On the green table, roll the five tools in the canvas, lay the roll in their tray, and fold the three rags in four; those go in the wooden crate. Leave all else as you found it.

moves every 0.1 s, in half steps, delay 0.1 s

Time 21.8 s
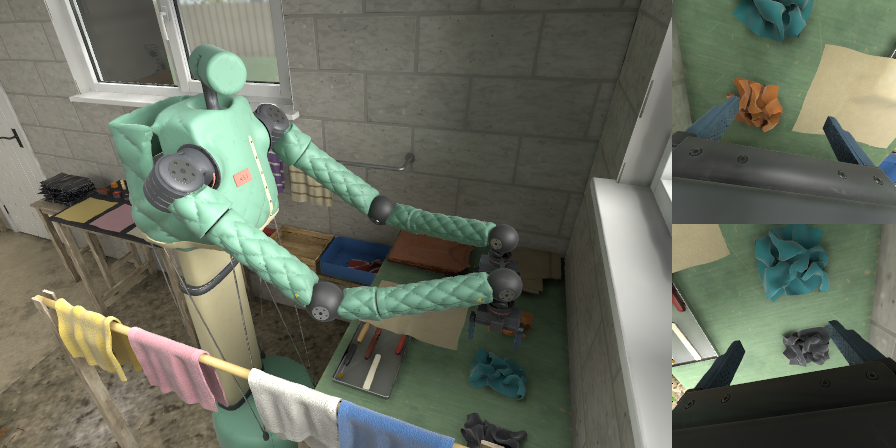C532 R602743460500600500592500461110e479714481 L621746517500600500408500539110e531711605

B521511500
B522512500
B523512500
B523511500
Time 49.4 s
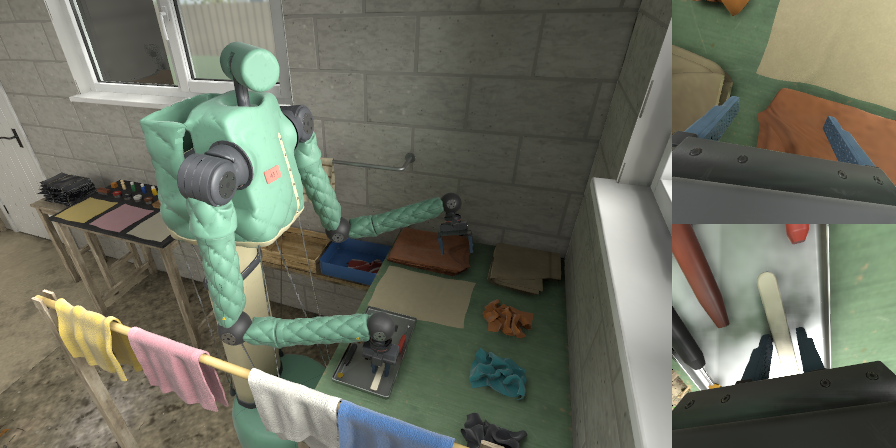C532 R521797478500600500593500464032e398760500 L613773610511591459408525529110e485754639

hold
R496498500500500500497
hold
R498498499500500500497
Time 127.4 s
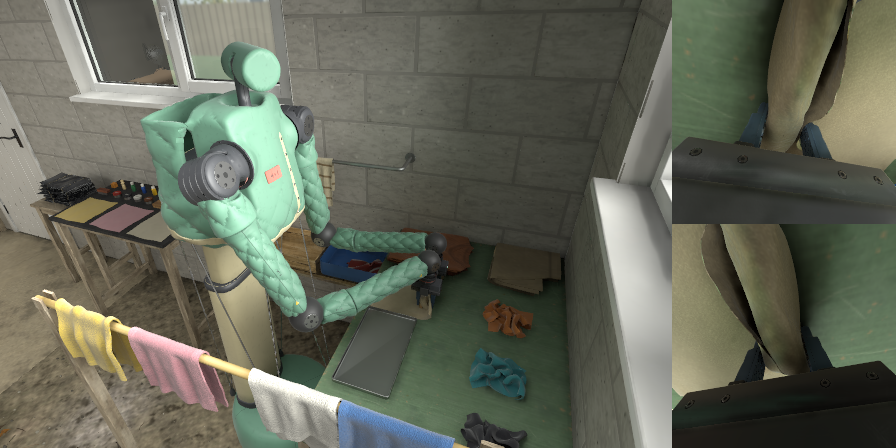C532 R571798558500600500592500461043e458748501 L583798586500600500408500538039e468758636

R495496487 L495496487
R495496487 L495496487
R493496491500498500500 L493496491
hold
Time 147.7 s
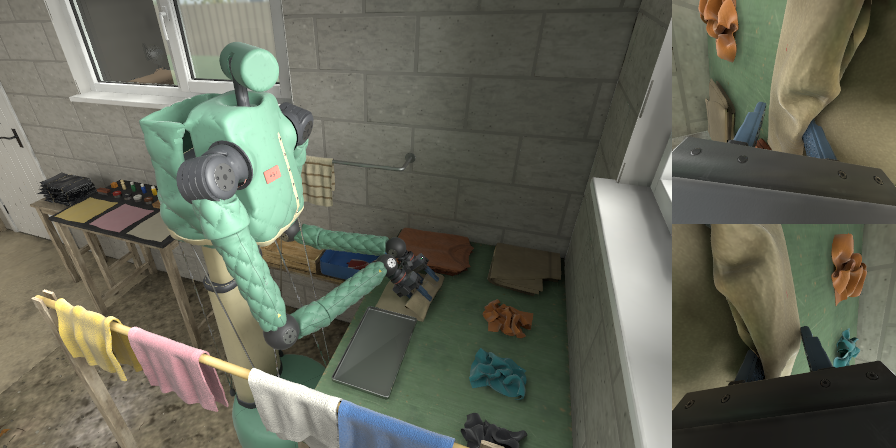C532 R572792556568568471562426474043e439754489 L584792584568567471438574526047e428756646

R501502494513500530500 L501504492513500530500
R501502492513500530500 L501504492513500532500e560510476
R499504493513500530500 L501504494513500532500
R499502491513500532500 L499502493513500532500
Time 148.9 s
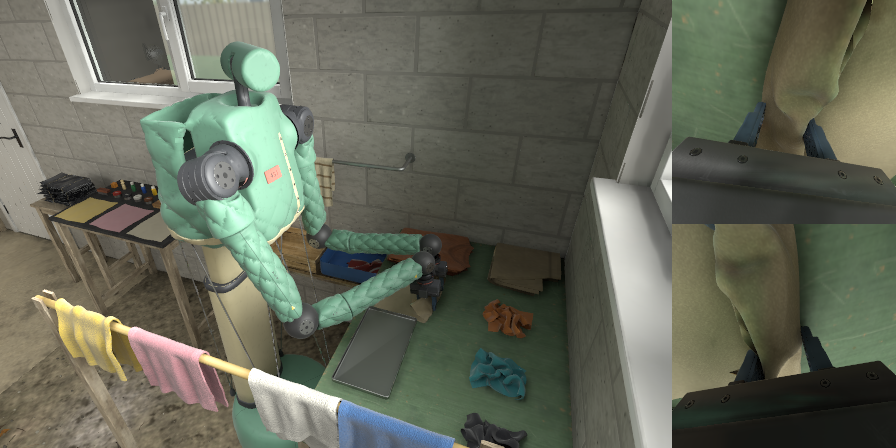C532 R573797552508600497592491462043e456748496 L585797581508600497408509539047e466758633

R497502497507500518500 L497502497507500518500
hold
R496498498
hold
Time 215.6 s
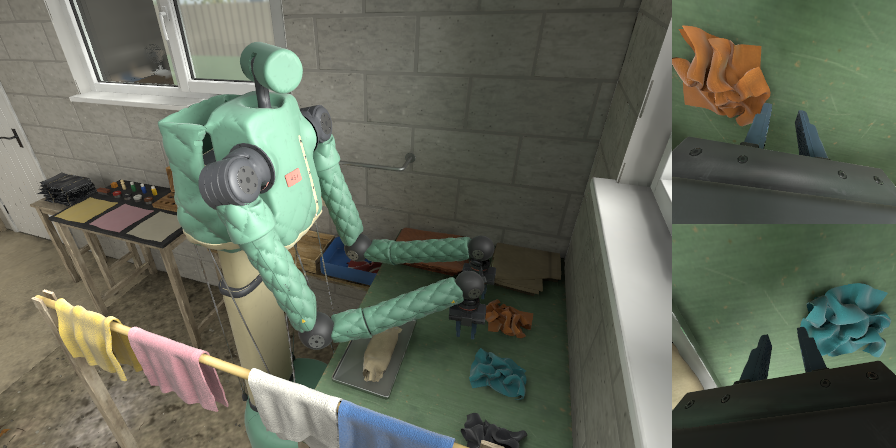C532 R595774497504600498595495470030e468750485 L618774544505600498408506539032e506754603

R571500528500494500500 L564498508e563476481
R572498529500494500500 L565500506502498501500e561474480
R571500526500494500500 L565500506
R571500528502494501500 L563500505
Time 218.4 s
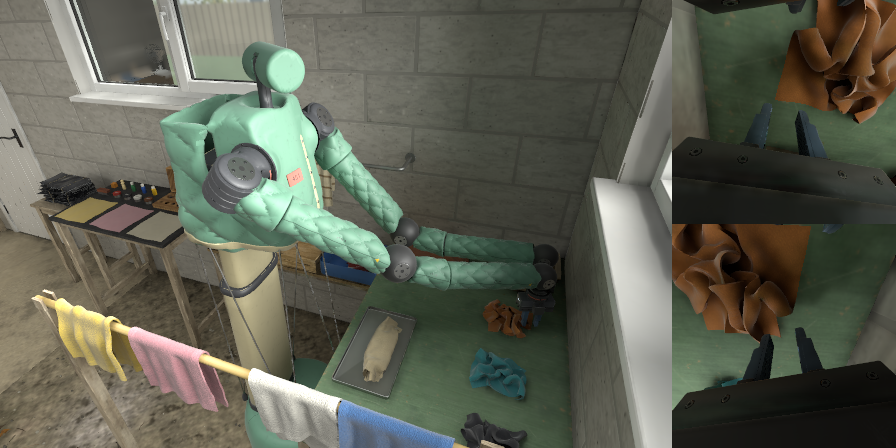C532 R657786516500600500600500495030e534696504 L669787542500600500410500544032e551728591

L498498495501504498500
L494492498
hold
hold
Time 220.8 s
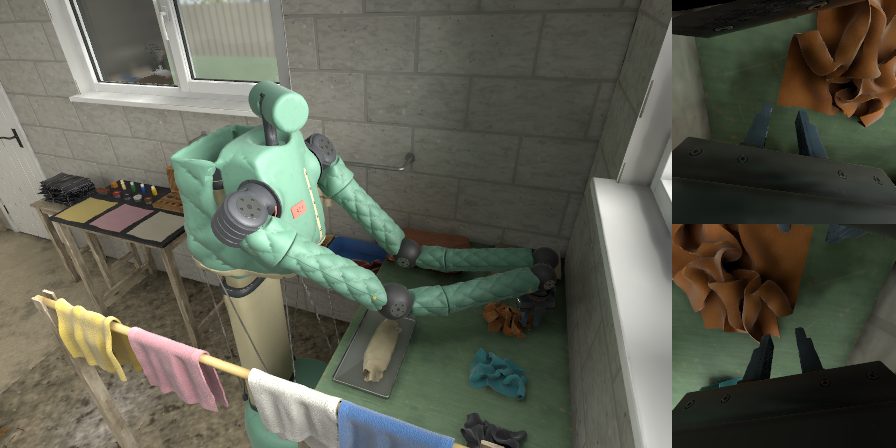C532 R656786516500600500600500495030e529731496 L669787541500600500411500545032e553754591

Le517500492
hold
hold
hold
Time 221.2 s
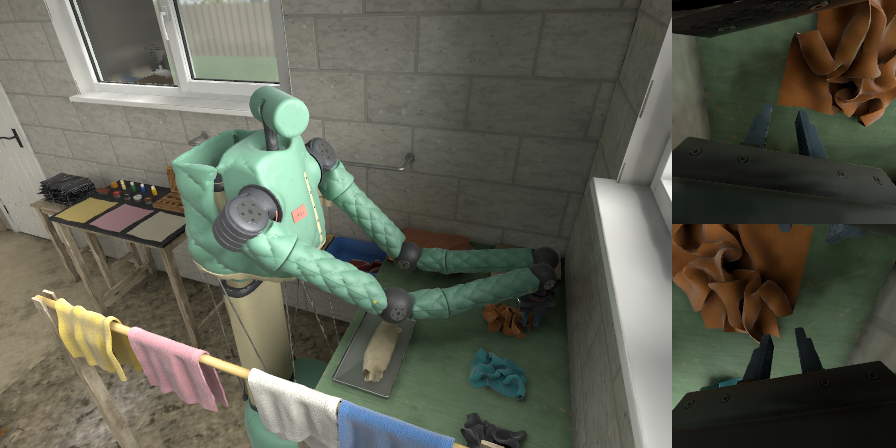C532 R656785516500600500600500495030e529735496 L669787541500600500411500545032e554757591

hold
R500512500 L498510499
R503526499500498500500 L498520499
R503532499500496500500 L498524499
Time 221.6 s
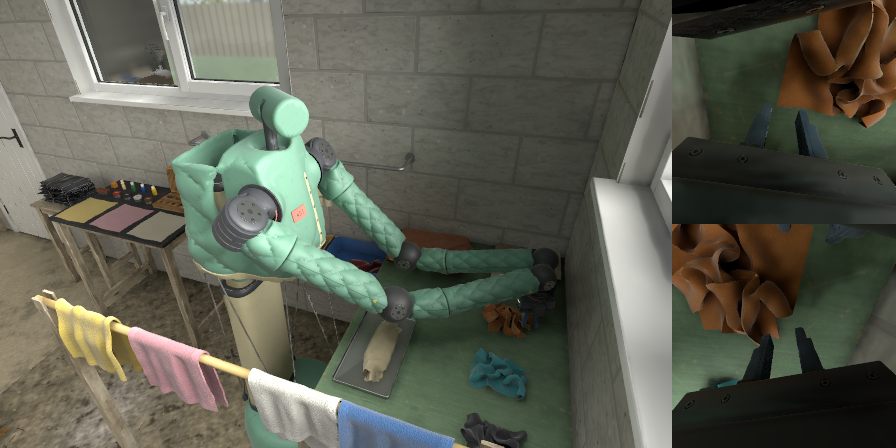C532 R656788516500600500600500495030e530734497 L669789541500600500411500545032e554757591

R501526498 L498518499
R498520499500496500500 L496516498
R496514498 L496512498
R494510499 L496510498
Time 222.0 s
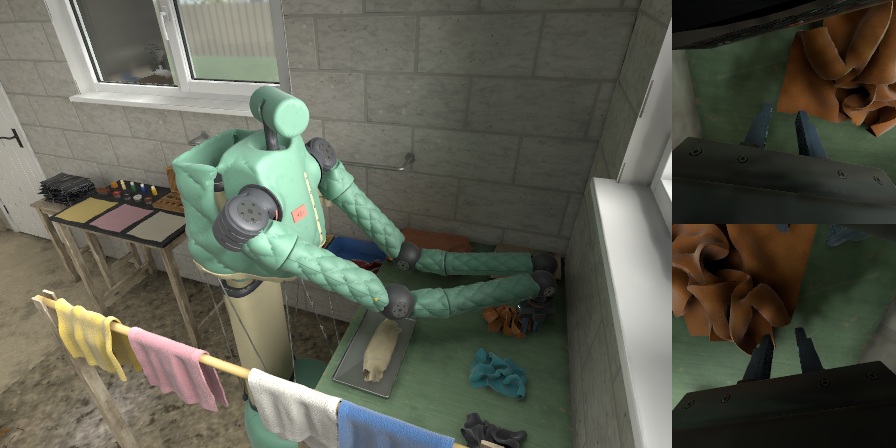C532 R657794516500600500600500498030e531733497 L669793541500600500411500545032e553758591

R489508500 L497508501
R486504498 L497508501
R481502498 L498506499
R478500499 L496502498
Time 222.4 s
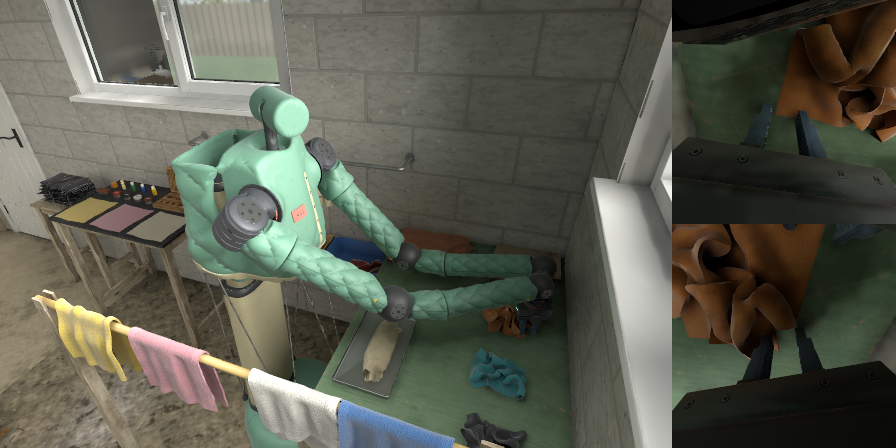C532 R655795516500600500600500498030e530734497 L669796541500600500411500545032e553758591

R476500500 L496500498
R483498499
hold
hold
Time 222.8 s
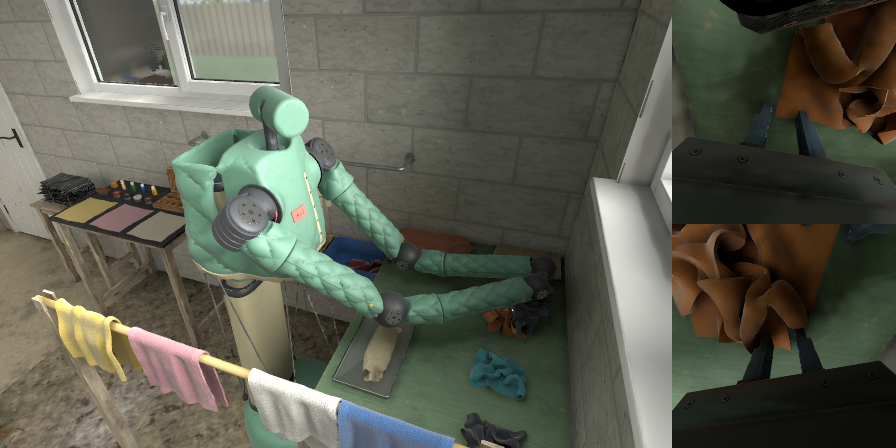C532 R652796516500600499600500498030e526739496 L669796541500600500411500545032e553759591

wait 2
L498496499
L498494499
hold
L496494500
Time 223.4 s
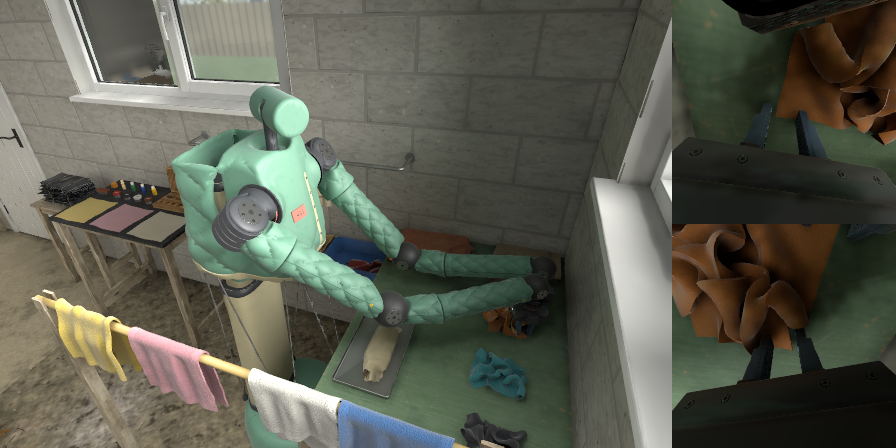C532 R652796516500600500600500498030e526739496 L669796541500600500411500545032e553758591

hold
hold
L498496499
R496498498 L498498499
R498502499 L498500499
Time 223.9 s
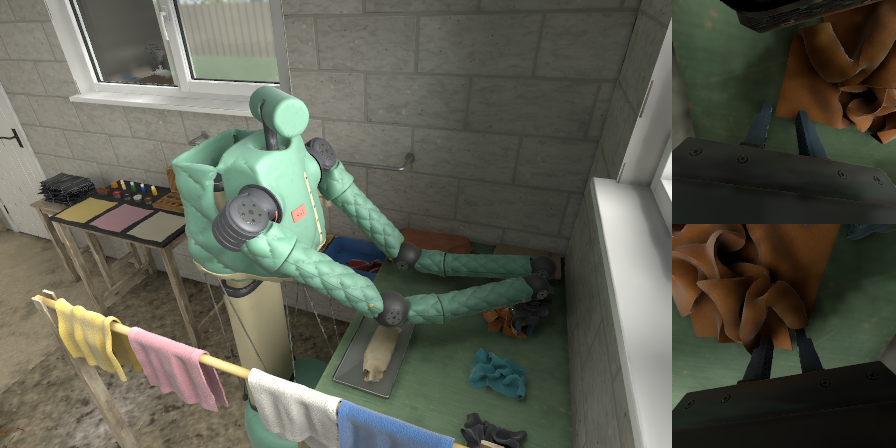C532 R652796516500600500600500498030e526739496 L669796541500600500411500545032e553759591

R498504499 L498504499
R497504501 L498504499
R496504500 L496504498
R496506500 L496504498
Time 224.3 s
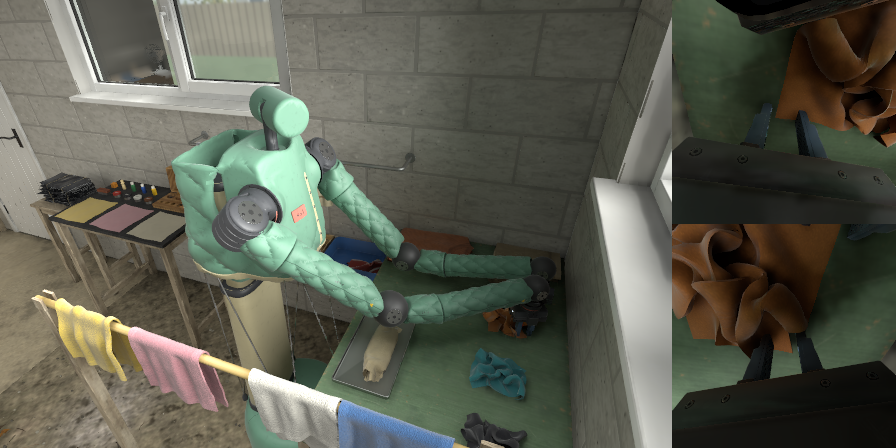C532 R652798516500600500600500498030e526739496 L669797541500600500411500545032e553759591

R496504498 L496504498
hold
hold
R496500498503500499497 L497500501500500500497
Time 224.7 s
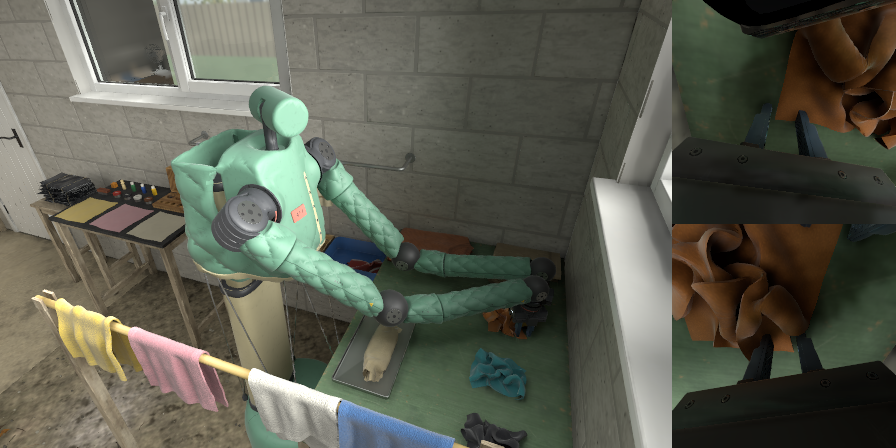C532 R652798516500600500600500498030e527738496 L669798541500600500411500545032e553759591

hold
R496500498500500500500
R496502498498500499497 L498500499500500500497
hold
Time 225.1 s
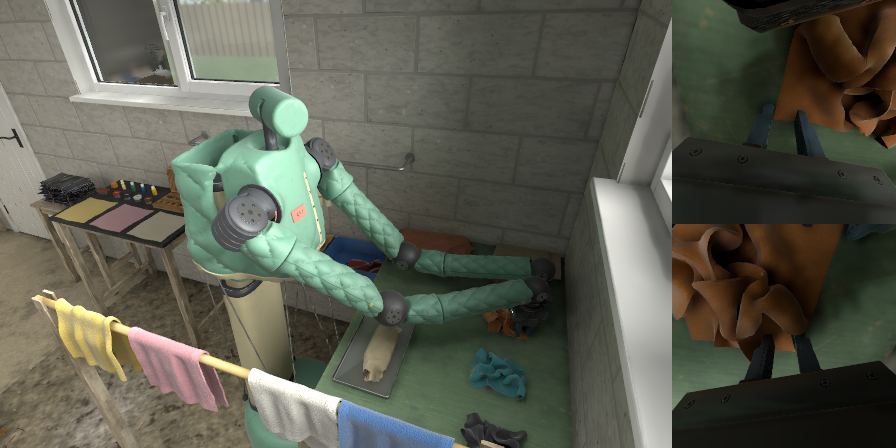C532 R652798516500600500600500498024e527738496 L669798541500600500411500545026e553758591

R496500498500500500497 L498500499500500500497
hold
R498500499501500498497 L498500499501500498497
hold
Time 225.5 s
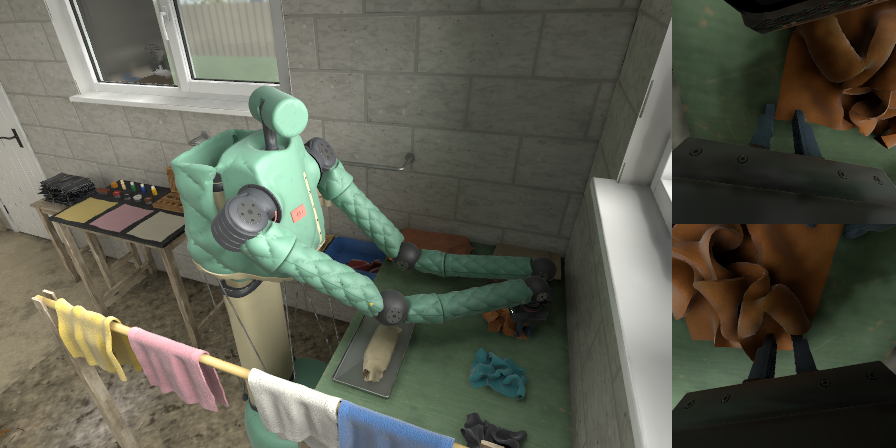C532 R652798516499600500600501498019e527738496 L669798541500600500411500545021e553758591

R496500498500500500497 L498500499500500500497
hold
R496502498500500500497 L498500499500500500497
hold
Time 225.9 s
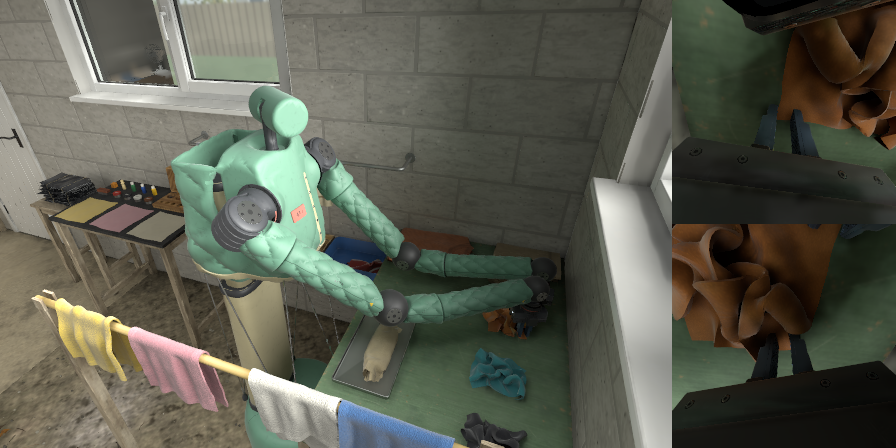C532 R652798516499600500600501498014e527738496 L669798541499600500411499545016e553758591

L496500498501500498497
R496500498501500498497
L498500499500500500497
hold
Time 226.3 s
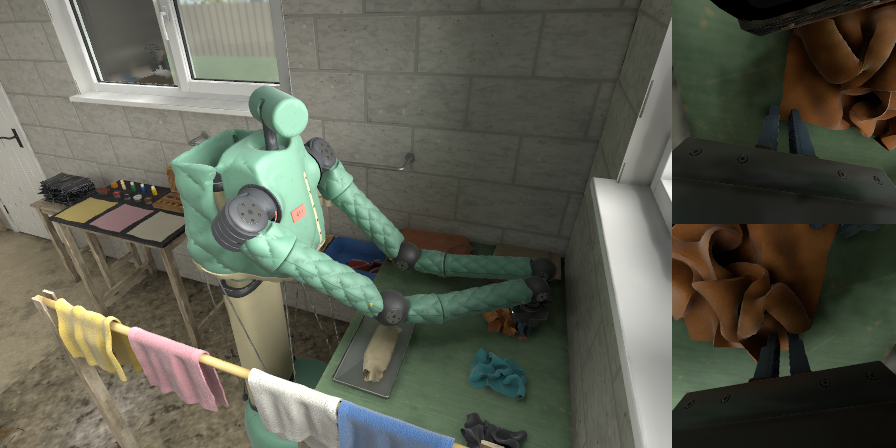C532 R653798516500600500600500498013e526739496 L669798541500600500411500545011e553758591

L497500501500498500497
hold
L496500498500500500497
hold
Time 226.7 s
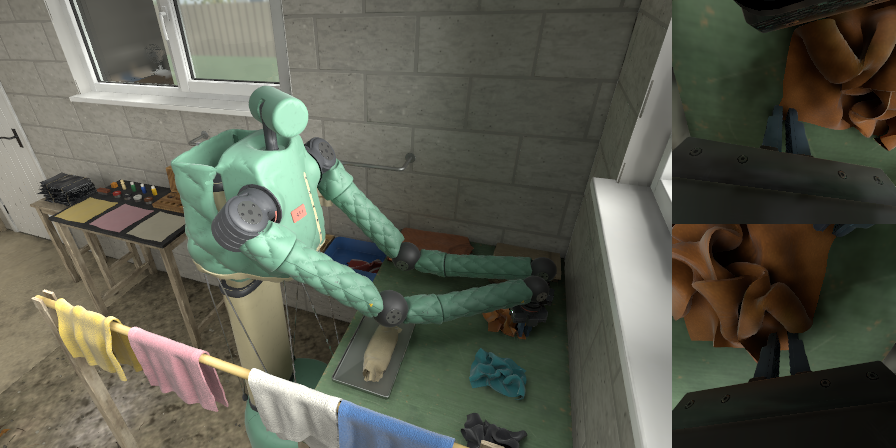C532 R653798516500600500600500498013e526739496 L669798541500600500411499545000e553758591

hold
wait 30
L498492499
L498486499
L498486499
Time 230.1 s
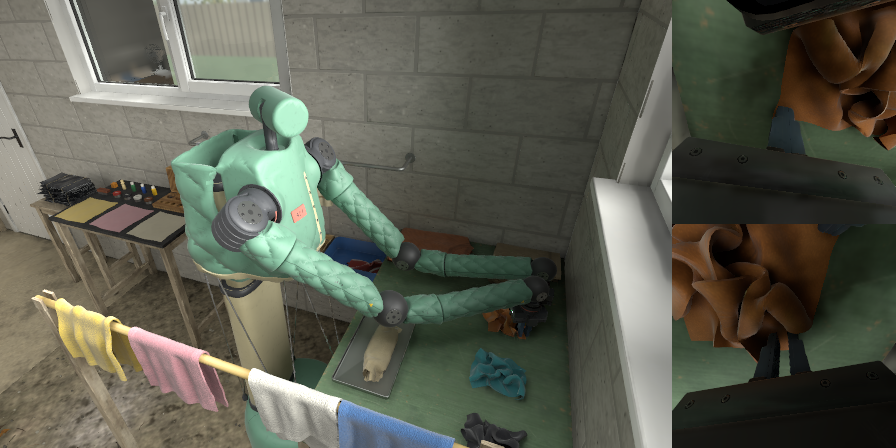C532 R653798516500600500600500498013e526739496 L669798541499600500411499545000e553758591

hold
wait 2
L497496501501500498540
L497496501501500498540
L496496498500500500540
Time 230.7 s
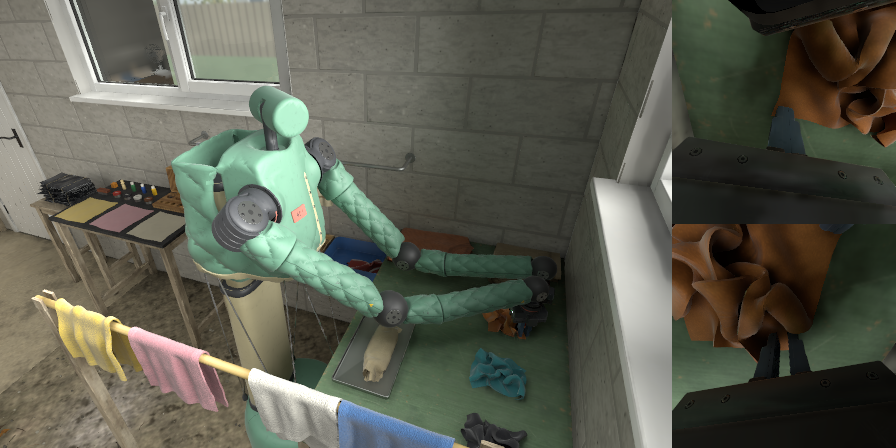C532 R653798516500600500600500498013e526739496 L669797541500600501411500545006e553758591

L496496498500500500529
L498496499
hold
hold
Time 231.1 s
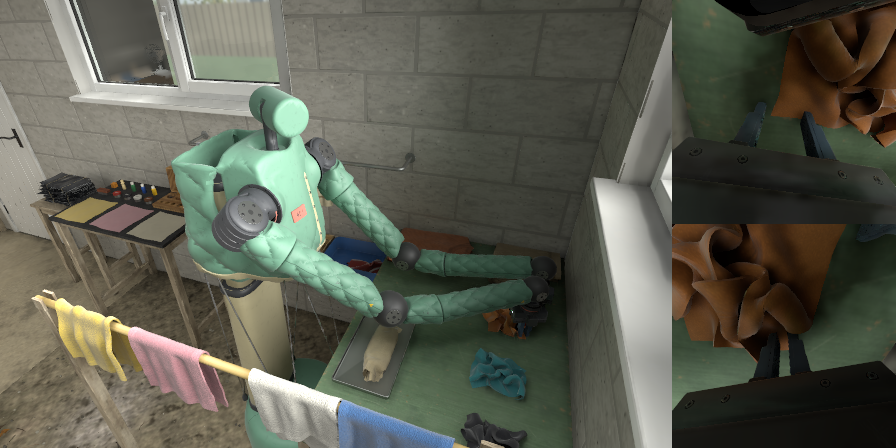C532 R653798516500600500600500498013e526739496 L669796541500600501411500545046e553758591

hold
L492498499502504505500
L490502498502506510500
L492504499503506508500
L494504499
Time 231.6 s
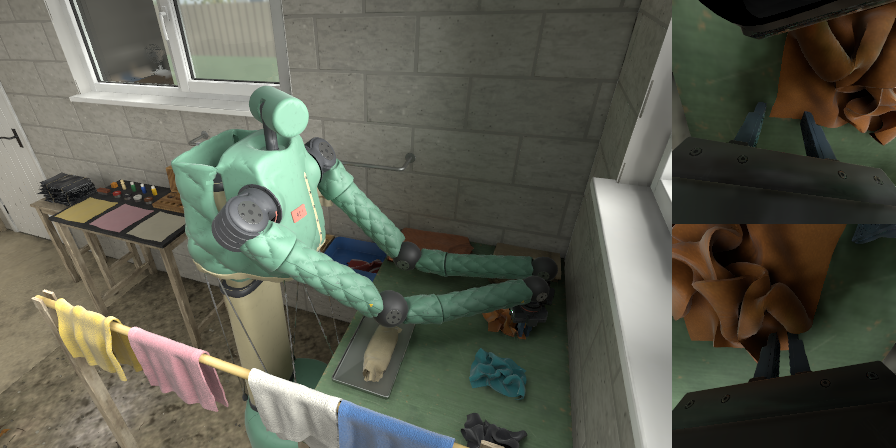C532 R653798516500600500600500498013e526739496 L668797541497600501412496547046e554757591

L496504500
L498502499
L498502499
hold
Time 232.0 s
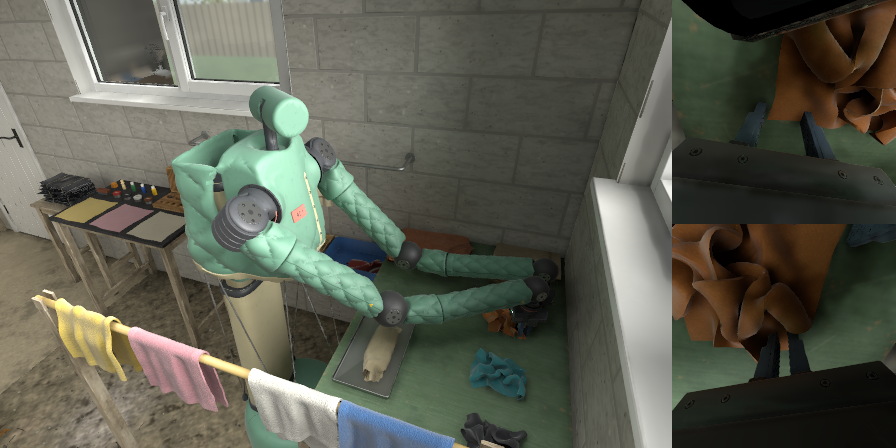C532 R652798516500600500600500498012e526739496 L668798541495600502413495548046e554757591

hold
R496502500500500500497 L498502499500500500497
hold
L498502499500500500497
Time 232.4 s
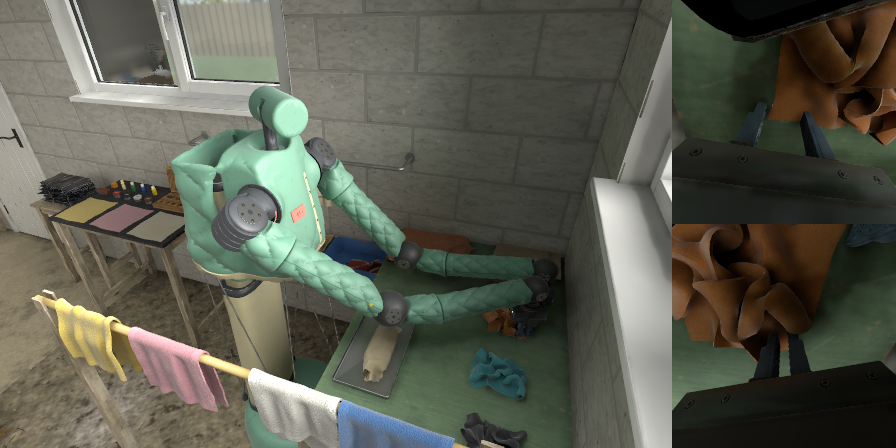C532 R652798516500600500600500498012e526739496 L668798541496600502412495548043e554757591

R496502498 L498502499500500500497
hold
R496502498500500500497 L496500500499500502497
hold
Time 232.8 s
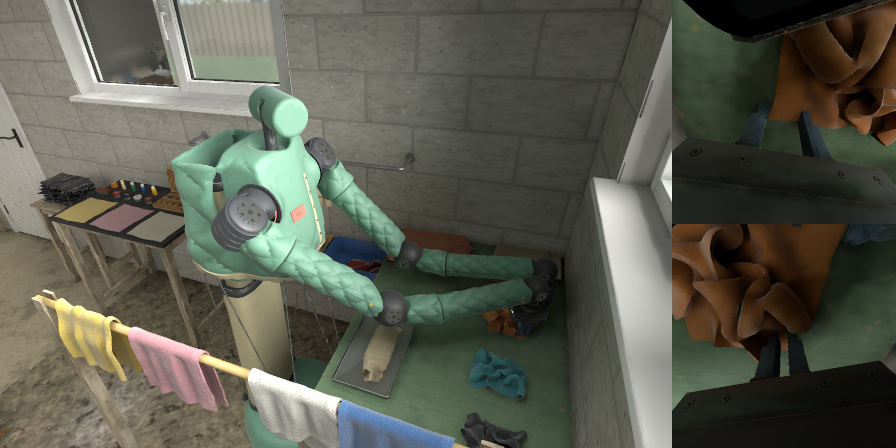C532 R652798516500600500600500498010e526739496 L668798541496600502412496548036e554757591

L496500500502500501497
hold
R494504499500500500497 L496500500502500501497
hold
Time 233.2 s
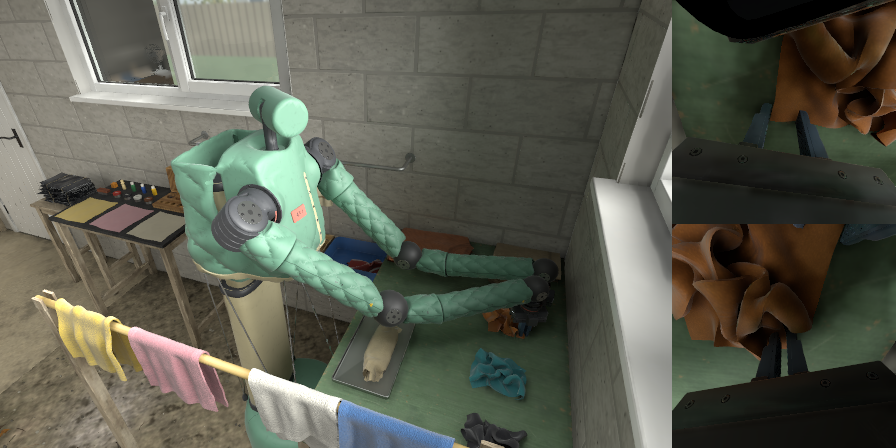C532 R653798516500600500600500498008e526739496 L668798541496600502413495548031e554757591

L496500500499500502497
hold
L496500498500500500497
hold
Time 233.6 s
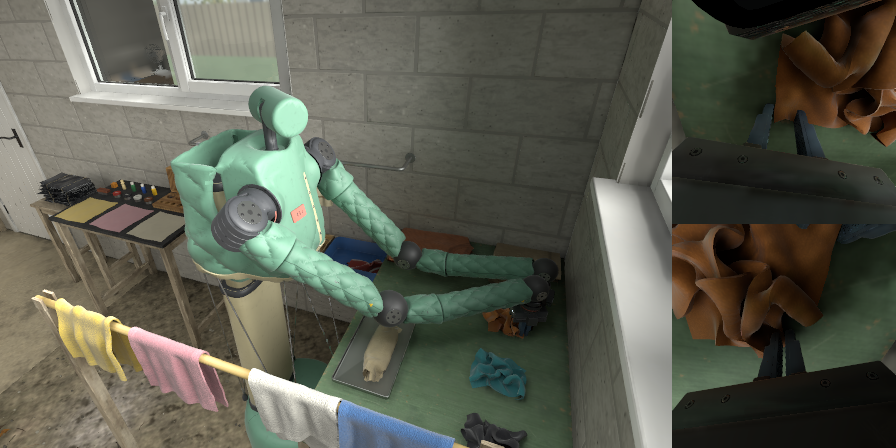C532 R652797516500600500600500498006e526739496 L668798541496600502413495548026e554757591

L496500498502500501497
hold
L498500499499500502497
hold
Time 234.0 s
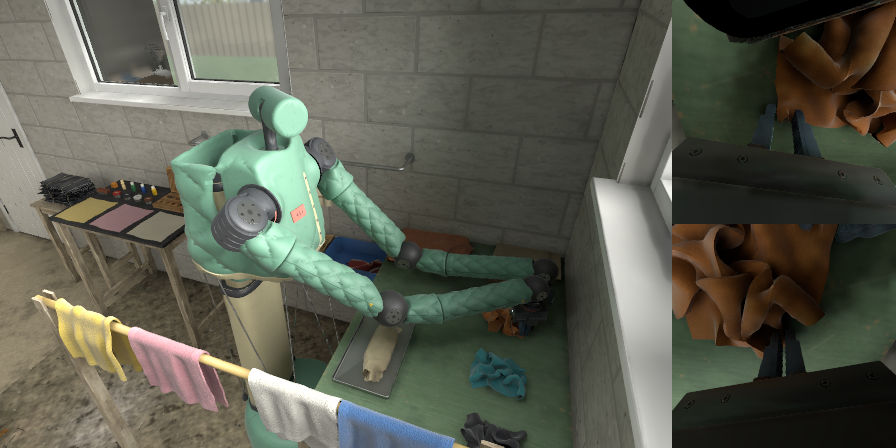C532 R652797516500600500600500498006e526739496 L668798541495600502413495548020e555757591

L497500501500500500497
hold
L498500499500500500497
hold
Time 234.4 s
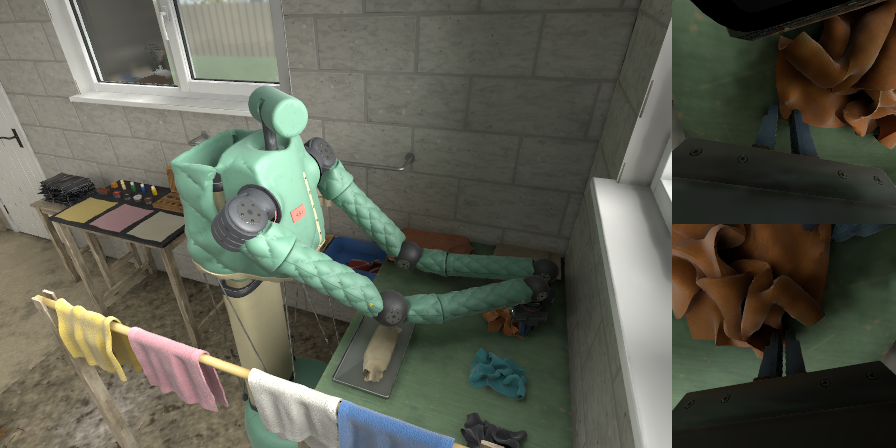C532 R652797516500600500600500498006e526739496 L668798541495600502413495548014e555757591

L498500499500500500497
hold
L498500499501500498497
hold
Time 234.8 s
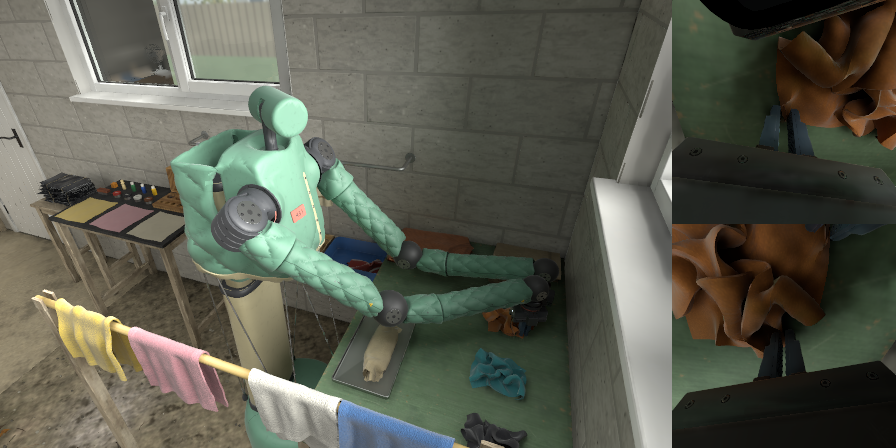C532 R652797516500600500600500498006e527739496 L668798541495600502413494548008e555757591

L496500498500500500497
hold
hold
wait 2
R496502500500500500505 L498496499499498497497
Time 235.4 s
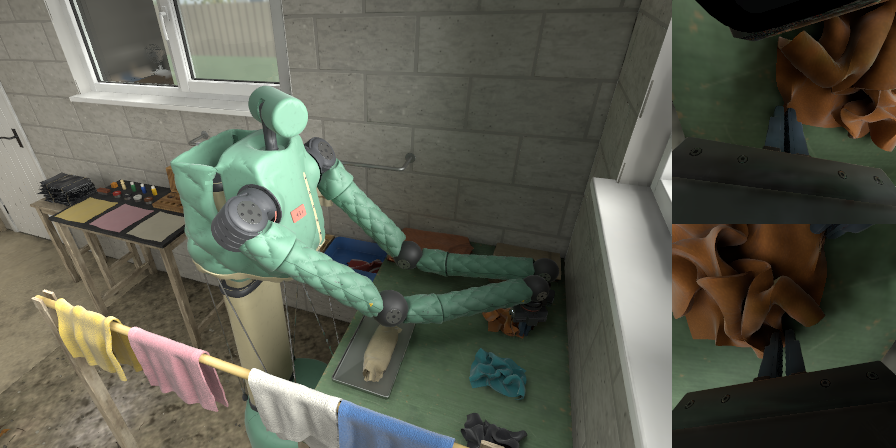C532 R652797516500600500600500498006e527739496 L668798541495600502413494548003e555757591

R496496500500502500500 L497490501498498495500
R496490498500504500500 L496484500498498495500
R496484498500504500505 L495478502498498495505
R494478499 L495474502498498495500
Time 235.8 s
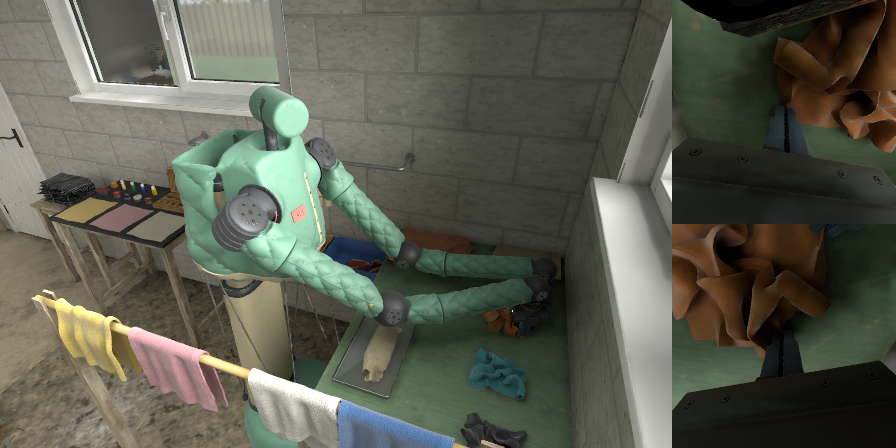C532 R652797516500600500600500496002e526739496 L668797541497600501412497547003e553758592

R494476499501504498500 L494474504498498495500e503498493
R494474498500508496500 L494474504498498495500
R493474495498512495500 L491474505499496493500
R490472493499514493500 L492472508499496493500
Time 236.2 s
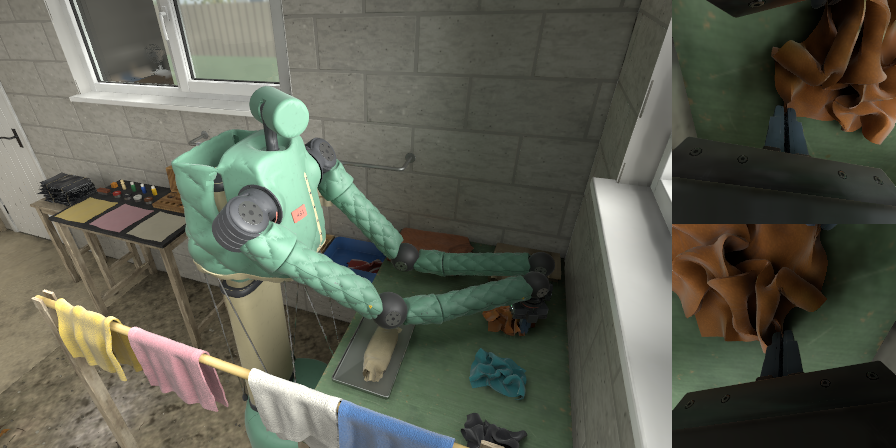C532 R652793516501600500600499493002e525741495 L667793542501600499411501546003e552760592

R488470493499514493500 L491470511497496492500
R485468489499514493500 L487468514496494494500
R481466488497514492500 L485466515496494494500
R478464486497516492500 L484464517496496494500
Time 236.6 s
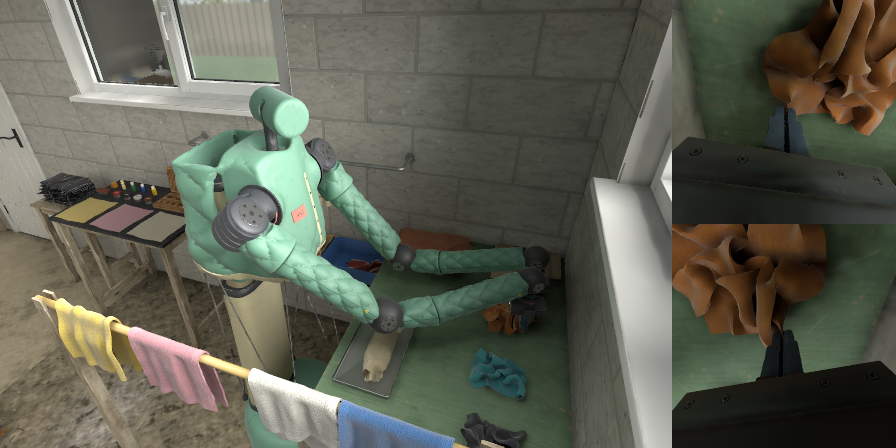C532 R650788515506600498598494484002e522745494 L666787545506600498410506543003e549763594

R476462485499516493500 L485462520497496492500
R472462484499514493500 L482462521497494492500
R474462484499512493500 L482462521499494493500
R482474490500508496500 L487474514
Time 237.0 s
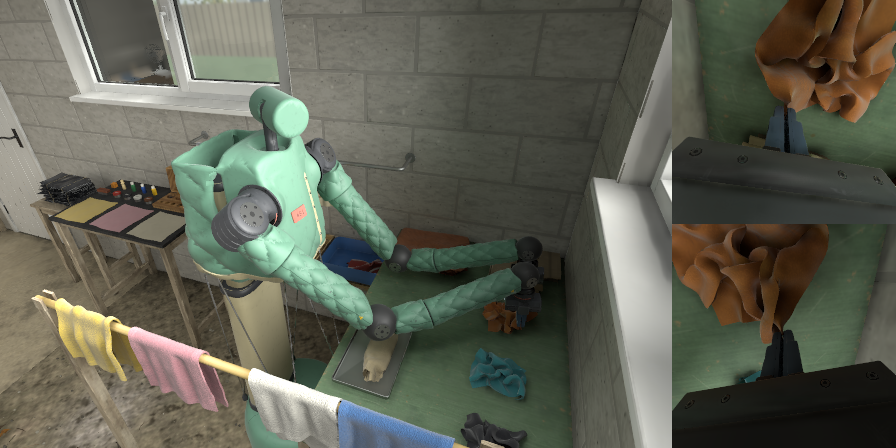C532 R646780512511599496596488473002e517750492 L663780549511599495409512539003e545766598

hold
hold
R498498499
L498496499498500499500
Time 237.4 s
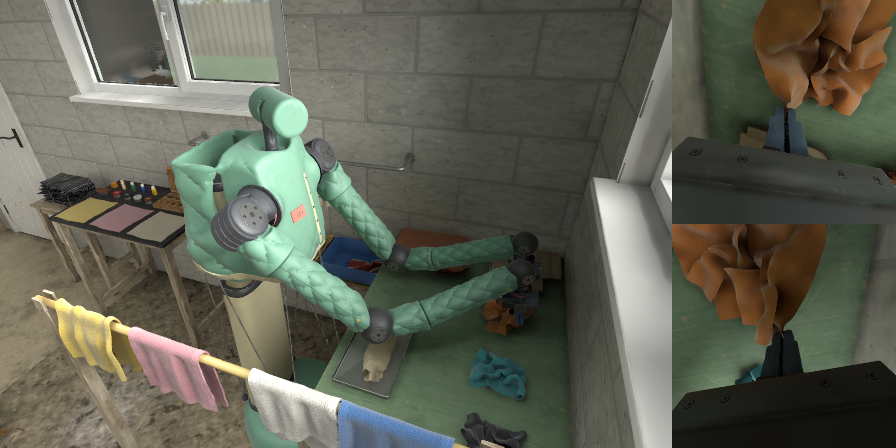C532 R644777511513599495594486470002e515752491 L661777551513599495409513538003e545767599

hold
R496494500
R496494500
hold
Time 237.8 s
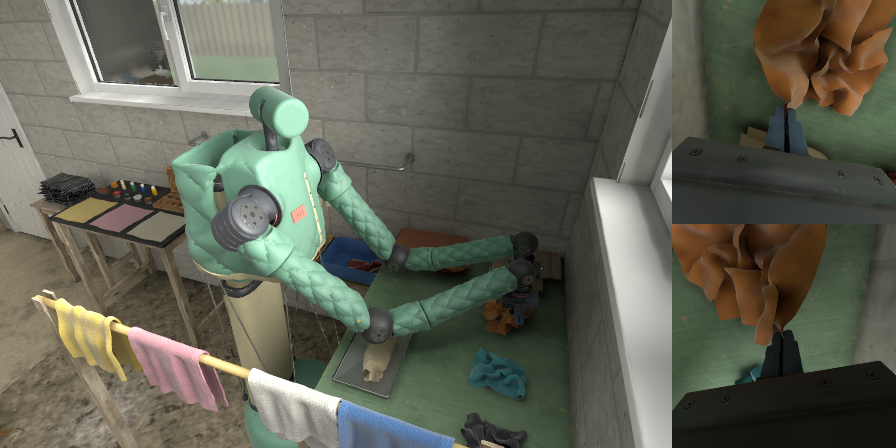C532 R643777511513599495594486470002e515752491 L662777551513599494409514538003e544767599

R496496498
hold
hold
R498494499 L496492498
R498484499e512476503 L496482498e508480491
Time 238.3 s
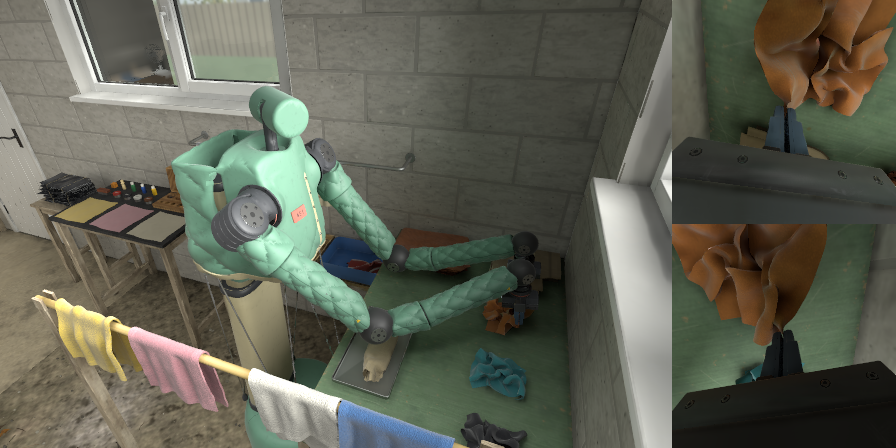C532 R643777511513599495594486470002e515752491 L662777551513599494409514538003e544767599

R498468499e512460503 L498468499e508464491
R496454498e512446503 L498454499e509450493
R496444500e513440501 L496444498e511444494
R496440500e514440502 L496438498e513444495
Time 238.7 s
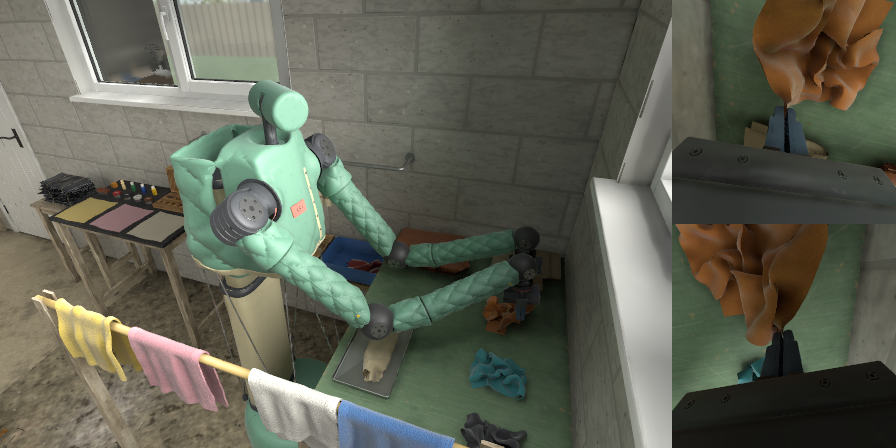C532 R643769511513599495594486470002e515745491 L662769551513599495409514538003e544759598

R498444499e514442502 L498444499e513446495
R498454499e514444504 L498454499e511450494
R498456499e512444503 L498456499e509448495
R496454498e512444503 L498454499e511448496
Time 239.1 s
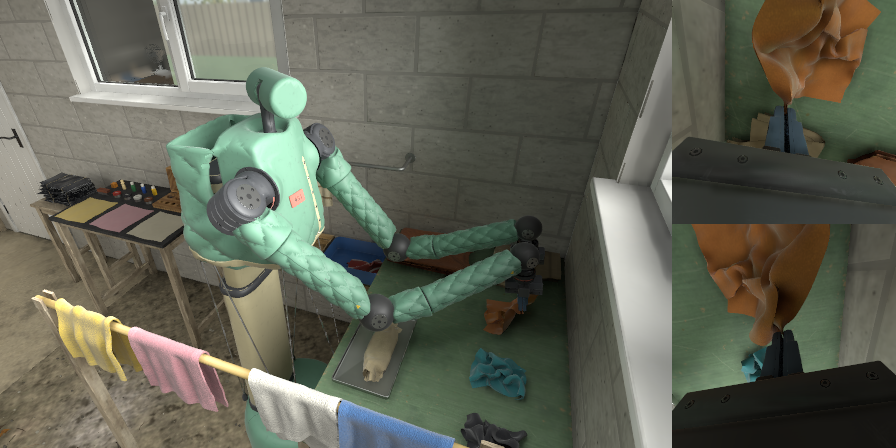C532 R643759511513599495594486470002e515735491 L662759551513599494409514538003e545750598

R496450498e512442503 L496450498e511446496
R496450498e512442503 L496450498e511448494
R496450498e514442504 L496450498e511446494
R496456498e512444503 L498456499e511448496
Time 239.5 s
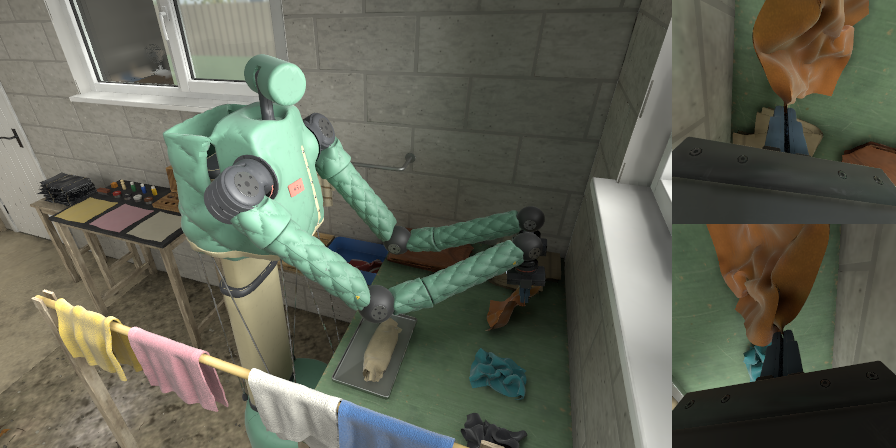C532 R643749511513599495594486470002e515726491 L662749551513599494409514538003e545741598

R498466499e512444503 L498466499e507450494
R498480499e512460503 L496480500e507466494
hold
hold
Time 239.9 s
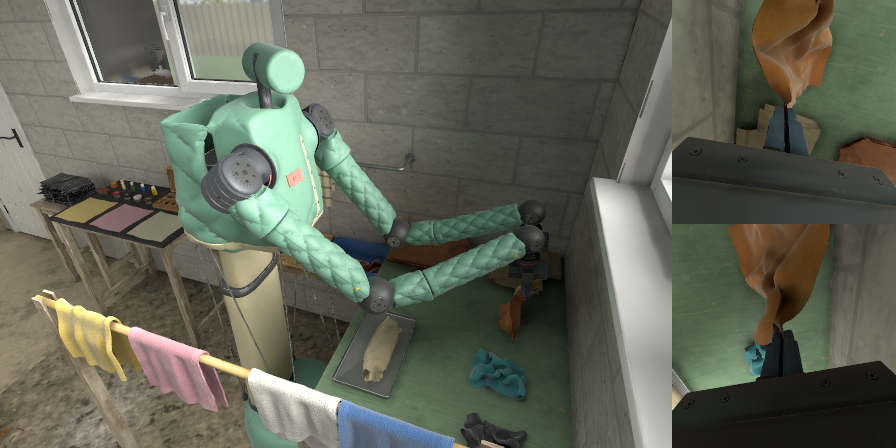C532 R643745511513599495594486470002e515720491 L661745551513599494409514538003e544735598

hold
L498494499
hold
R494494499498502499500 L496492500
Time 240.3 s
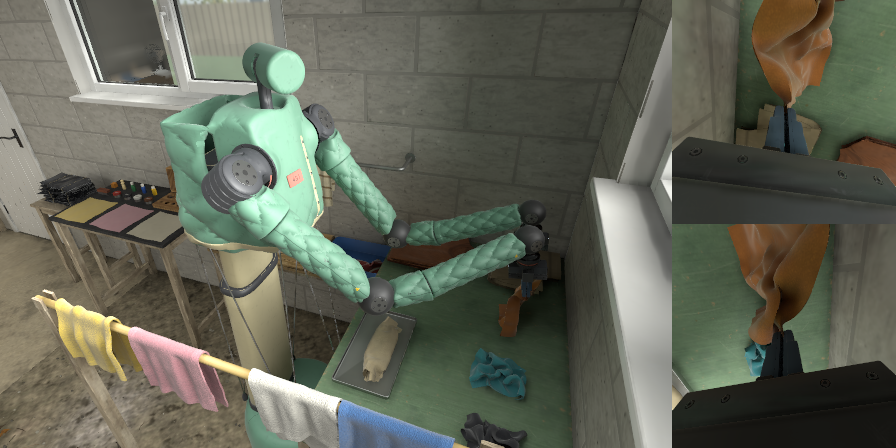C532 R644745511513599495594486470002e515720491 L662745551513599494409514538003e544735598

R480482502498502495500 L483482508498500495500
R465470505496502489500 L471468516496500489500
R457462503495504487500 L462462523495500487500
R457460503495504487500 L462458523495500487500
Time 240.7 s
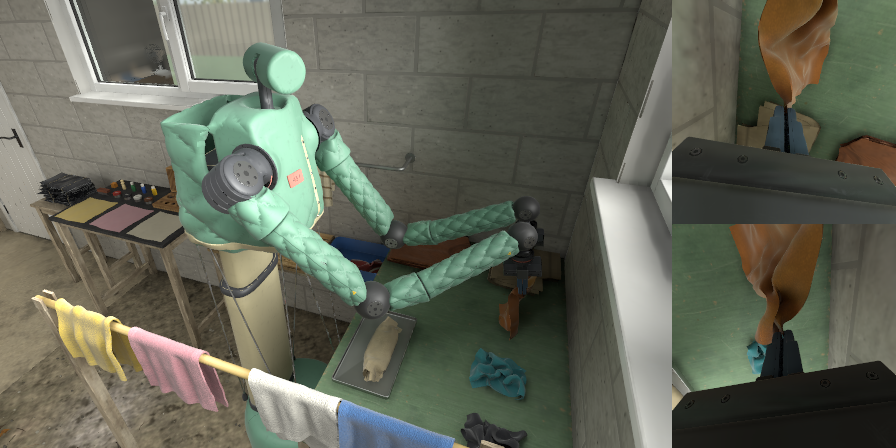C532 R638741512519598492593480468002e509725490 L657741554519598492410520538003e539739602

R458462506497504488500 L465462522497500488500
R459464504497504488500 L465464520497500488500
R460464502497504488500 L465464520495500487500e476514511
R462464503495504487500 L465462522495500487500
